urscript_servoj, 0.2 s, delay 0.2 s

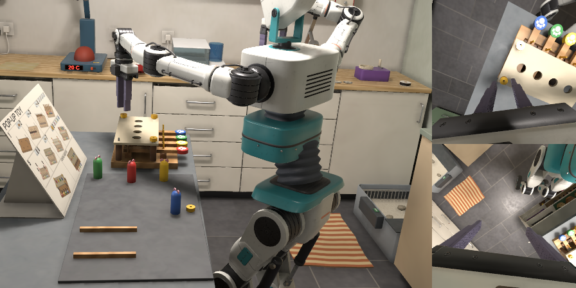R joints -9 117 35 108 -56 102 -148, 346 -372 312, 0 0 -100, 0 100 0, 128. L joints 94 10 -87 36 -90 95 -77, 636 168 142, 0 0 -100, -98 22 0, 41. Torso joints 344. Base. Camera -762 1411 693, 57 -75 -35, -78 -62 7
servoj([-0.1605, 2.0467, 0.6034, 1.8792, -0.9821, 1.7847, -2.5837]) # right
rq_move(0) # right
servoj([1.6452, 0.1823, -1.5266, 0.6274, -1.5781, 1.6653, -1.3454]) # left
rq_move(174) # left
set_torso([0.344])
set_base([0.000, 0.000, 0.0000])

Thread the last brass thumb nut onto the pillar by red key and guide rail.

servoj([-0.1607, 2.0481, 0.6040, 1.8797, -0.9811, 1.7842, -2.5826]) # right
servoj([1.6451, 0.1905, -1.5261, 0.6385, -1.5776, 1.6661, -1.3420]) # left
set_base([0.000, 0.000, 0.0937])
